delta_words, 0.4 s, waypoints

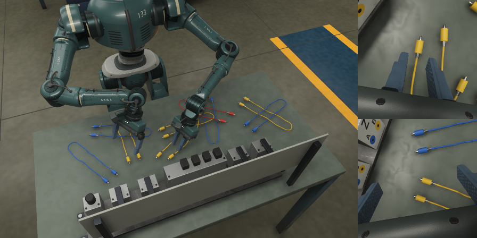R -215 914 607, -31 87 -39, -79 0 61, 110. L -11 990 648, -35 87 -34, -68 1 73, 28. Base. Camera 1056, 0 78 62, 100 0 0

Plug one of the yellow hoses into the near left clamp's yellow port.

L left 22 down 50 near 16 tipnear 1 ccw 1 tipleft 1 B500500500
